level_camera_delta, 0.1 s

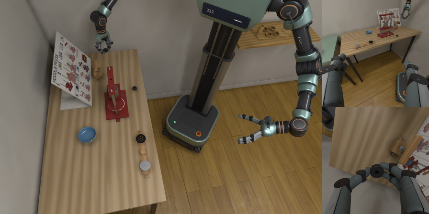R -312 983 1067, 0 100 4, -80 2 -60, 20, tips 0 -17 145, 12 19 146, -12 20 146. L 435 897 467, -89 41 17, 24 11 97, 126, tips 0 75 145, 12 -74 147, -12 -74 147. Base. Camera 1152, 4 84 54, 100 -5 0

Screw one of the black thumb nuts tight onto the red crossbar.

R501481470500481500485t500519492i500484494m500484494 L500500500500500500500 B500500500
